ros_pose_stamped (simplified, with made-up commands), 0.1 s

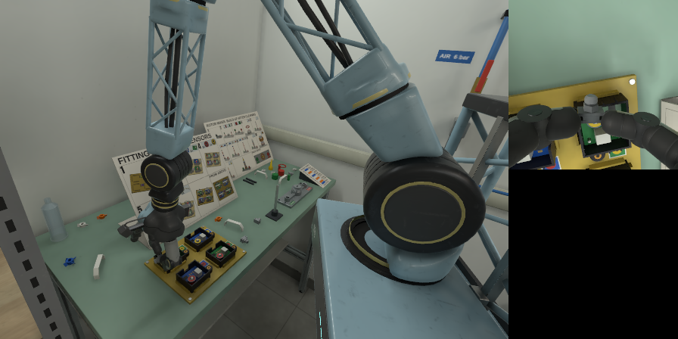R 545 -96 67, 16 -3 -99, 79 -60 15, 16, tips 0 -23 158, 30 99 175, 0 17 161, -30 95 176. Base. Camera 250 362 584, 12 -89 -43, -98 -17 8
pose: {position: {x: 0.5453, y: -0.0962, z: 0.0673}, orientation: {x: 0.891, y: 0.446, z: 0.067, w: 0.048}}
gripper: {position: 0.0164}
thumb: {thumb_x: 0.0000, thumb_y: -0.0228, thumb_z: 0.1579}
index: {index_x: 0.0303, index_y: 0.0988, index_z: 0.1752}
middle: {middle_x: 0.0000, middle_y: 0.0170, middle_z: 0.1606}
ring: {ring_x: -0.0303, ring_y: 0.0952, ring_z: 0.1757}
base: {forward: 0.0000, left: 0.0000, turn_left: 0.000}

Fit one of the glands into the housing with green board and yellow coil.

pose: {position: {x: 0.5499, y: -0.1092, z: 0.0662}, orientation: {x: 0.951, y: 0.297, z: 0.057, w: 0.062}}
gripper: {position: 0.0016}
thumb: {thumb_x: 0.0000, thumb_y: -0.0191, thumb_z: 0.1568}
index: {index_x: 0.0303, index_y: 0.0987, index_z: 0.1753}
middle: {middle_x: 0.0000, middle_y: 0.0099, middle_z: 0.1573}
ring: {ring_x: -0.0303, ring_y: 0.0948, ring_z: 0.1759}
